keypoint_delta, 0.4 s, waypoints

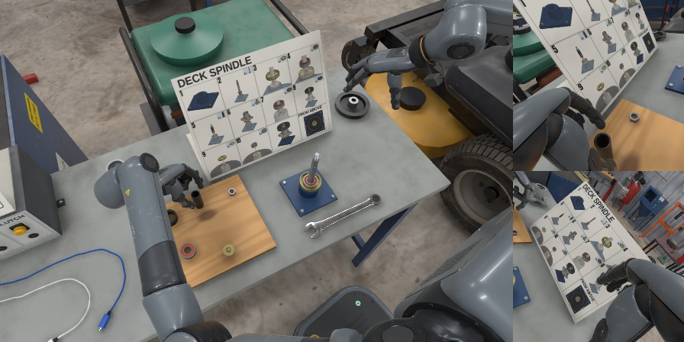R 268 575 565, -1 100 1, -83 -1 55, 96, tips 17 -13 122, 29 106 123, 6 107 125, -18 107 121. L -171 747 392, 43 89 -14, -14 -9 -99, 26, tips 17 -17 123, 26 -75 125, 6 -44 75, -13 -40 66. Base. Camera 822, -1 85 52, 100 1 0

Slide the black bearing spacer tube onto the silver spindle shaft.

R500500500 L500504500500500497501501506t500501500i500498500m500500500r500500500 B500500500
